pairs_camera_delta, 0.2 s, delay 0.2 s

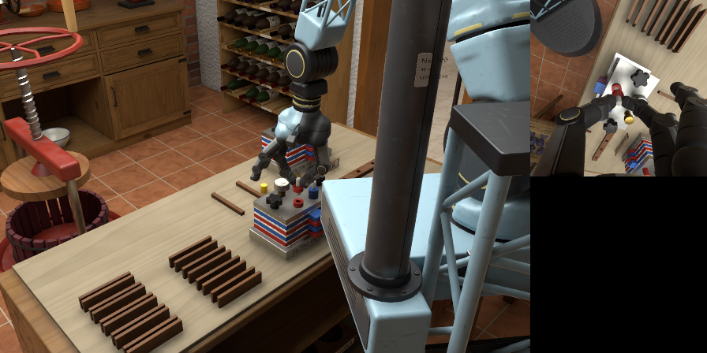R 77 3 1192, -5 85 53, -92 -25 31, 5, tips 0 -15 175, 30 94 176, 0 13 177, -30 98 175. Base. Camera 810, -1 -86 -51

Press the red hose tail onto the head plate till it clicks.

position x=+1 y=+2 z=+2 rotation rx=+0.1 ry=-0.1 rz=+0.1 grip=-5 thumb thumb_x=+0 thumb_y=+20 thumb_z=-10 index index_x=+0 index_y=+0 index_z=+0 middle middle_x=+0 middle_y=-31 middle_z=-17 ring ring_x=+0 ring_y=+0 ring_z=+0 | base forward=+0 left=+0 turn_left=+0.0
